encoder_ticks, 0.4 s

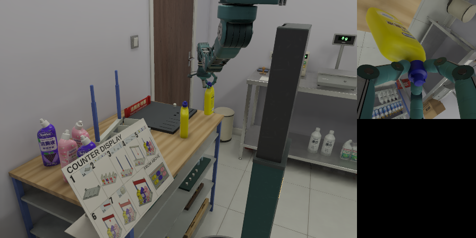R joints 58 54 48 -2 -107 36, 355 -557 242, -11 -60 -79, -2 -80 60, 22, tips 0 -19 152, 18 10 152, -16 9 151. Torso joints 833. Base. Camera -182 970 718, 40 -82 -41, -89 -45 2
2705,2663,2599,2026,828,2460,22,0,-19,152,18,10,152,-16,9,151,833,0,0,2048

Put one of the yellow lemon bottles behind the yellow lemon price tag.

2674,2671,2618,2014,799,2290,19,0,11,133,-19,-12,122,17,-10,123,833,0,0,2048
